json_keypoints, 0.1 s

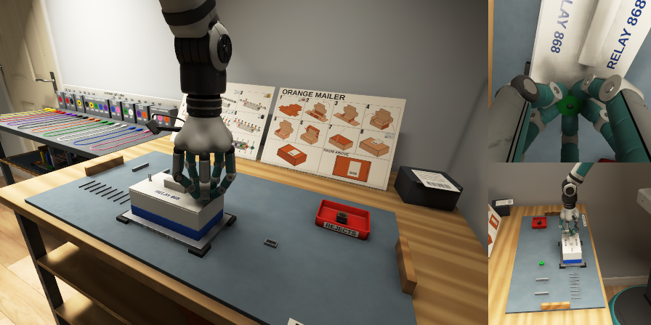R 543 -92 108, 0 0 -100, 65 -76 0, 19, tips 0 -17 146, 17 -6 146, 11 14 146, -10 15 146, -17 -5 146. Base. Camera 166 -254 338, 90 21 -38, 25 -97 5
{"arm": {"points": [543.7, -91.2, 227.5, 530.6, -76.8, 107.5, 555.9, -106.3, 107.5], "thumb": [0.0, -17.0, 146.2], "index": [17.2, -6.1, 146.1], "middle": [10.8, 13.7, 146.3], "ring": [-10.2, 14.6, 145.7], "little": [-16.7, -5.3, 146.3]}, "base": [0.0, 0.0, 0.000]}

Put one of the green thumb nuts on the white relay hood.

{"arm": {"points": [543.9, -91.6, 227.8, 541.1, -80.3, 107.7, 547.3, -104.0, 107.9], "thumb": [0.0, -4.9, 139.7], "index": [1.2, 1.9, 136.1], "middle": [-1.0, -1.1, 135.3], "ring": [-0.2, 2.6, 136.7], "little": [1.3, -3.3, 136.3]}, "base": [0.1, 0.0, 0.000]}
